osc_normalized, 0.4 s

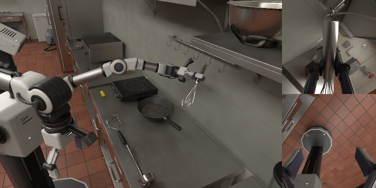R 564 -247 413, 0 0 -100, 0 -100 0, 96. L 858 451 415, 87 -47 13, -40 -55 73, 18. Camera 884 -519 851, -31 81 -51, 93 36 1

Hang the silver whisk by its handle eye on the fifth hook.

[0.000, 0.000, 0.000, 0.000, 0.000, 0.000, -1.00, 0.061, 0.094, -0.088, 0.385, -0.118, 0.111, 1.00]
